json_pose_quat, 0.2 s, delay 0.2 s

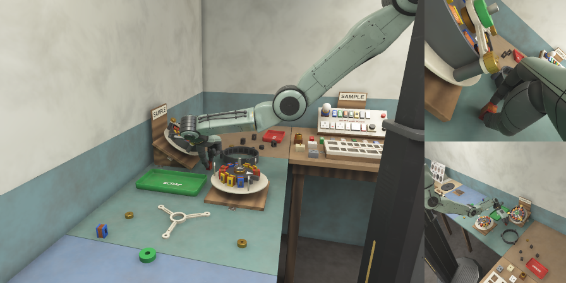R 453 485 38, 20 -13 -97, 80 -55 24, 8, tips 19 35 149, 21 72 150, 8 53 86, -13 49 76. Base. Camera -690 608 512, 94 -11 -32, -12 -99 0
{"arm": {"position": [0.453, 0.485, 0.038], "rotation": [0.106, 0.877, 0.465, 0.056], "gripper": 0.008, "thumb": [0.019, 0.035, 0.149], "index": [0.021, 0.072, 0.150], "middle": [0.008, 0.053, 0.086], "ring": [-0.013, 0.049, 0.076]}, "base": [0.000, 0.000, 0.000]}

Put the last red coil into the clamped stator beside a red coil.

{"arm": {"position": [0.453, 0.486, 0.072], "gripper": 0.000, "thumb": [0.020, 0.044, 0.147], "index": [0.022, 0.066, 0.148], "middle": [0.008, 0.053, 0.080], "ring": [-0.013, 0.050, 0.071]}}
